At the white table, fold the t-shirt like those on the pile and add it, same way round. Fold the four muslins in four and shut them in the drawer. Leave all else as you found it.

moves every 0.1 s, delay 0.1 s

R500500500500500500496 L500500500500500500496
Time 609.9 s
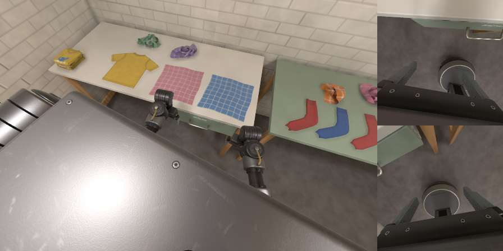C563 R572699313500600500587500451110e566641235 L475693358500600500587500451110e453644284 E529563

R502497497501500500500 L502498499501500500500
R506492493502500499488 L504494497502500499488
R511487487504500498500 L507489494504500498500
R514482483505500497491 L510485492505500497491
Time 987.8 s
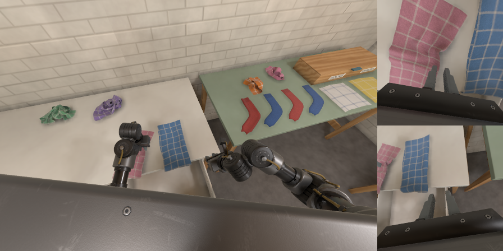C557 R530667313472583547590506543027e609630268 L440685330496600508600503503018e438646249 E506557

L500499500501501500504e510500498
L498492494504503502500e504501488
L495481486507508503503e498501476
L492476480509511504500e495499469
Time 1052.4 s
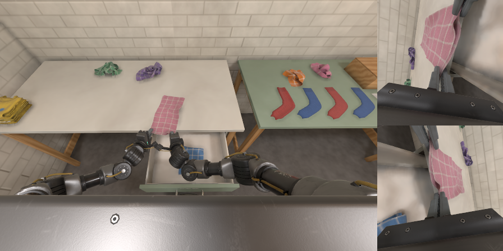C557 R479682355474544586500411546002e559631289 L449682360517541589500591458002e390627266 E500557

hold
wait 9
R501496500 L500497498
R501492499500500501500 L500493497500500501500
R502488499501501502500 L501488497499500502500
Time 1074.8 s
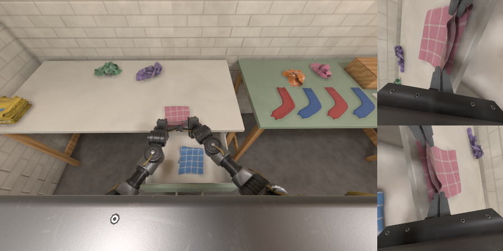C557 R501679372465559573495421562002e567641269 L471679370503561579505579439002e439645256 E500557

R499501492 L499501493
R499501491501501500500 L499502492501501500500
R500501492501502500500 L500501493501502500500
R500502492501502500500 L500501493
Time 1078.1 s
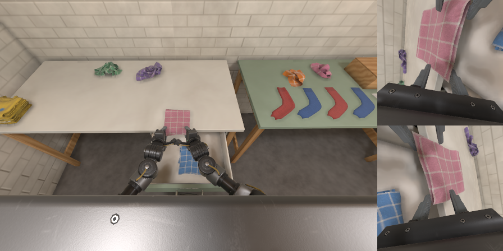C557 R501683358471552580500416555046e566645256 L470684358508554584500584446046e432646244 E500557

hold
hold
R499498495 L500498495499500500500
R499497488499500500503 L500496489497500500503
R500496481497500500500 L500495482496500500500
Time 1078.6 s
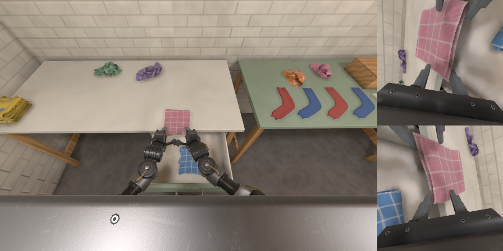C557 R500683356471553580500416555046e566645254 L470683356509555583500583445046e432646242 E500557

R501495477496500500507e501503482 L501495477496500500507
R502497473493500499500 L503498472493500500500
R504499471490501498505 L505499471490500499505
R507500470488502498500 L508500471488501499500e508500485
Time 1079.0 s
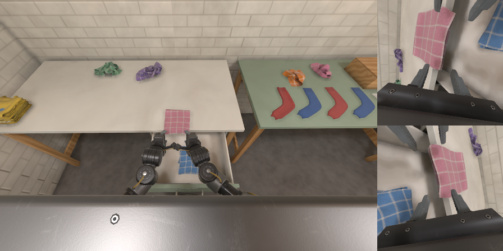C557 R501682347471559575499421562058e567646247 L471682347509562578500578438058e431646235 E500557

R510501471487503498506 L511501471487501499506
R511502474487503498500 L513502473487501499500
R512504476487502498507 L514503476487501499507
R513508479487501498500 L515508480487501499500
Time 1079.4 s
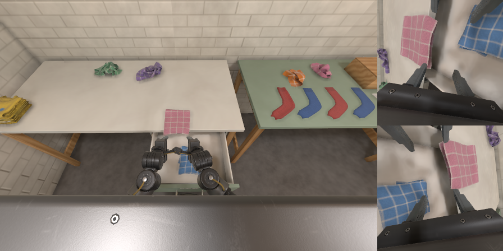C557 R504682336475571566500432573064e567646243 L475682336511573567500568426064e435646232 E500557

R514513481487501498506 L516512482487501499506
R515517483487501498500 L517516482487501499500
R515519484487501498507 L517519483487501498507
R514520484487501498500 L516520483487501498500
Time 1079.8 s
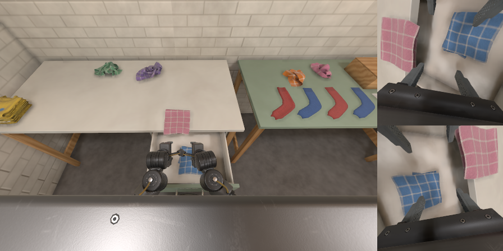C557 R511688327479584550499449586083e568646239 L482688327513585550500551414083e442646233 E500557

R513521483487501498500 L515521483486501498500
R512522483487501499500 L514521483487501499500
R512523482488501499504 L514522483488500499504
R512524482488501499500 L513524482489500499500
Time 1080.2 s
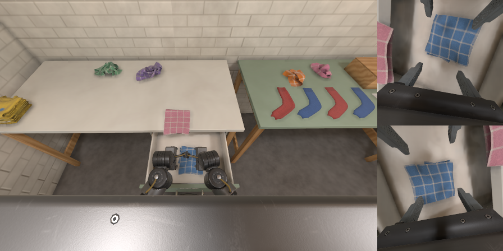C557 R516696321481591536499463593084e566646235 L487695321516592535500536407084e447646233 E500557

R511523483490500499500 L512524483489500499500
R507516489493500500500 L507516489
Le493501503
Le482503505
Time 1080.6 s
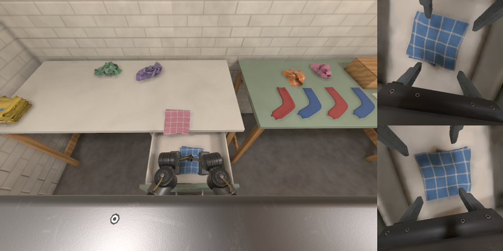C557 R520705314482596522500477597088e560645231 L492704315517596522501522403088e452645232 E500557

R500501500500500499503 L499501500499500500503e484502506
R502511499497500499500 L502511497496500500500e499500505
R504521497493500499500 L504521496493501499500e512499504
R502526496494500500500 L504526496e514499503
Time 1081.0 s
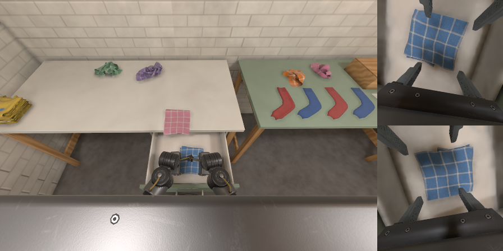C557 R521708314483597519500480598091e558645233 L493708314516597519500519402091e451645235 E500557

R501525498 L501525498e510499502
R500520499 L500520499500500500500
R500514500 L499514499
R500508500 L500508500
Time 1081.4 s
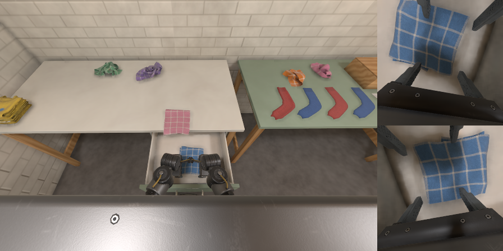C557 R521717313483597515500484599091e556645233 L493716313517597515500516401091e453645235 E500557

L500503500
R500500500
hold
hold
hold
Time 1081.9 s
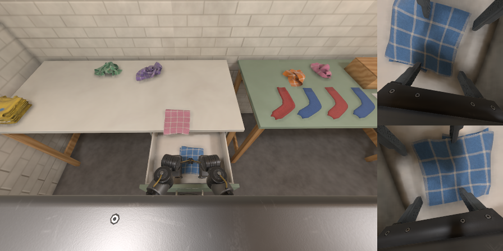C557 R521719313483597516500484599091e555645234 L493718313517597516500516401091e454645236 E500557

R500501501 L500501501499500500500
R500502501 L500502501
R500502500499500500500 L500502500
R500502500 L500502500
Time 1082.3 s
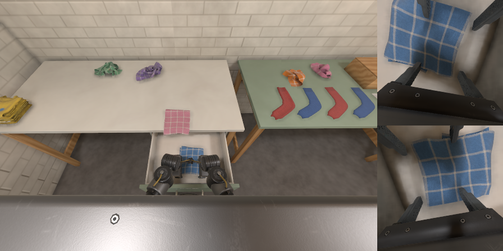C557 R521719313483597515500485599091e555645234 L493719313517597515500515401091e454645236 E500557

R500502500 L500502500
R500502500 L500502501499499500500
R500502500 L500502500
R500502500499500500500 L500502500
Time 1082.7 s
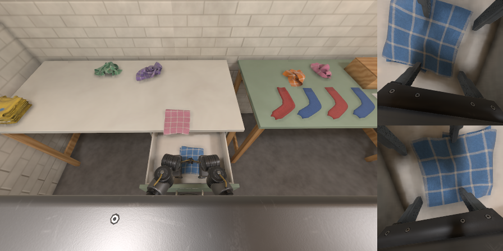C557 R521720313483597515500485599091e555645235 L493720313517598514501514401091e455645237 E500557

R500502500 L500502500
L500502501499500500500
R500502500499500500500 L500502501
R500502500 L500502500
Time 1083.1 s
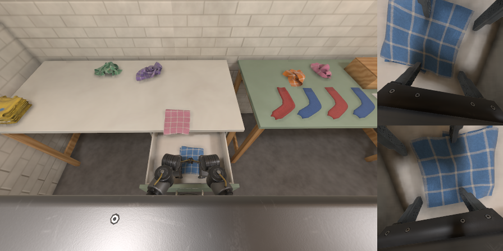C557 R521721314483598513500486599091e554645236 L493721314517598513501513401091e455645238 E500557

R500502500 L500502500
R500500500 L500500500
L500499500
hold
hold
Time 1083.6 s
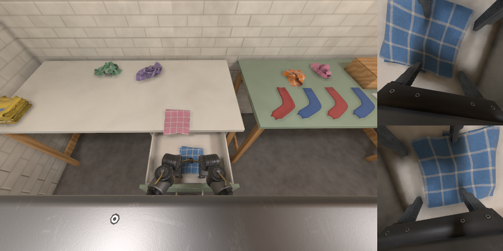C557 R521721314483598513500487599091e554645236 L493721313517598513501513401091e455645238 E500557

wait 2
L499500501
R500500502 L499500502
R500500504 L500500504
R500500506 L501500505
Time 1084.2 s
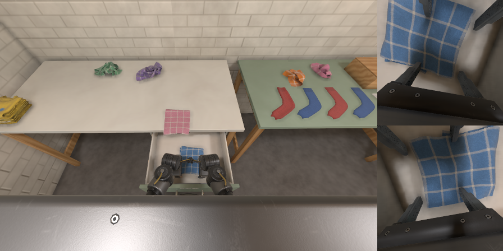C557 R521721314483598513500487599091e554645237 L493721314517598513501513401091e455645239 E500557

R500500506 L500500506499501500500
R500500506 L500501505
R500500507500501500500 L500500506
R500500507 L500500506
